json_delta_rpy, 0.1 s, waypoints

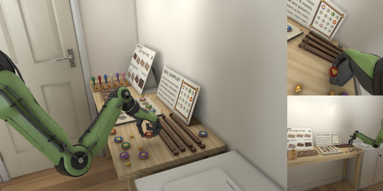R 507 -359 51, 0 0 -100, 70 -71 0, 33, tips 15 22 124, 24 69 125, 6 70 125, -10 41 60. Base. Camera -131 -828 561, 74 56 -39, 58 -81 -7

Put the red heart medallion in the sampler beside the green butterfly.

{"arm": {"position": {"x": 41.1, "y": 34.1, "z": 16.4}, "rotation": {"roll": 0.1, "pitch": 0.0, "yaw": 10.1}, "grip": 0.19, "thumb": {"thumb_x": 1.7, "thumb_y": 14.1, "thumb_z": -3.3}, "index": {"index_x": -1.0, "index_y": -6.4, "index_z": -1.5}, "middle": {"middle_x": -0.2, "middle_y": -6.3, "middle_z": -1.9}, "ring": {"ring_x": 0.0, "ring_y": 0.5, "ring_z": -1.7}}}
